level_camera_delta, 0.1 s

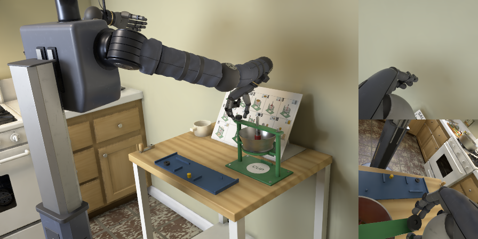R 204 481 1373, -1 100 0, -100 -1 -2, 32, tips 15 23 124, 24 70 125, 7 70 126, -10 41 66, -21 39 60. L -166 82 1612, 98 19 0, 3 -16 -99, 96, tips 15 12 123, 21 -106 124, 4 -106 125, -13 -107 122, -28 -104 102. Base. Camera 693, -3 33 94, 100 8 0

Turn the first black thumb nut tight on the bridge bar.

R500500500501506499483t500511500i500490500m500489500r500500499l500500500 L500500500t500500500 B500500500
